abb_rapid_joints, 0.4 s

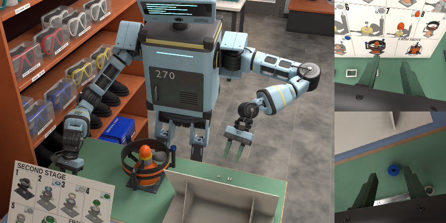R joints 52 27 -35 67 -147 75 25, 614 -327 63, 38 -4 -92, -12 -99 0, 46. L joints 87 84 -99 134 40 -46 -124, 409 327 200, 65 -17 -74, -25 -97 1, 38. Torso joints 513. Base. Camera 1667 456 1259, -79 -25 -56, -30 96 -1
T_ROB_R: MoveAbsJ [52.2,27.5,-35.3,67.3,-146.8,74.8,25.2], vmax, fine, tool0;
T_ROB_R: g_MoveTo 46.3;
T_ROB_L: MoveAbsJ [87.3,84.0,-99.2,134.3,40.2,-46.1,-124.4], vmax, fine, tool0;
T_ROB_L: g_MoveTo 38.1;
Set_torso [512.7];
Set_base [0.0,0.0,0.0];

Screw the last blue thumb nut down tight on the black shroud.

T_ROB_R: MoveAbsJ [53.5,24.6,-36.3,57.3,-147.0,68.0,21.9], vmax, fine, tool0;
Set_base [0.0,0.1,0.0];
